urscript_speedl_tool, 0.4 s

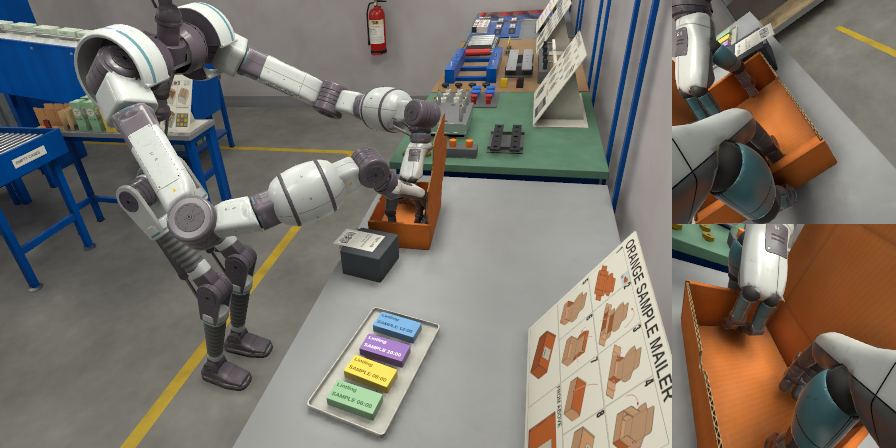R 126 729 1189, 0 100 0, 90 -1 43, 56, tips 21 19 154, 30 96 154, 6 96 155. L 163 735 1371, 6 98 18, 31 -19 93, 4, tips 23 -48 152, 30 -72 153, 6 -73 151. Base. Camera 1565, -5 51 86, 99 10 0

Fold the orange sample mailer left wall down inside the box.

speedl(in_tool([0.000, -0.002, 0.000, 0.00, 0.00, 0.00]), a=5) # right
rq_move(134) # right
set_thumb([0.000, 0.000, 0.000]) # right
set_index([0.000, 0.000, 0.000]) # right
set_middle([-0.002, 0.002, -0.003]) # right
speedl(in_tool([-0.002, -0.001, 0.000, 0.00, 0.00, 0.00]), a=5) # left
rq_move(254) # left
set_thumb([0.000, 0.000, 0.000]) # left
set_index([0.000, 0.000, 0.000]) # left
set_middle([0.000, 0.000, 0.000]) # left
set_base([0.000, 0.000, 0.000])
